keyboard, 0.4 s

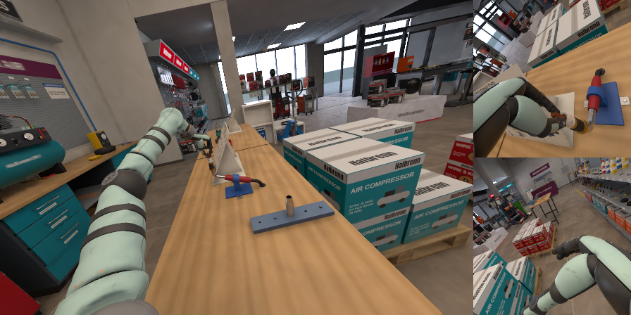R 348 98 -99, 13 37 92, 97 14 -19, 81, tips 13 -10 103, 18 89 104, 3 90 105. L -171 222 643, 0 100 0, -70 0 -71, 0, tips 14 -31 104, 13 -49 105, 6 -38 53. Base. Head 47 12. Camera 438, -7 37 92, 98 19 0

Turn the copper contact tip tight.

L> d1 f1 e11
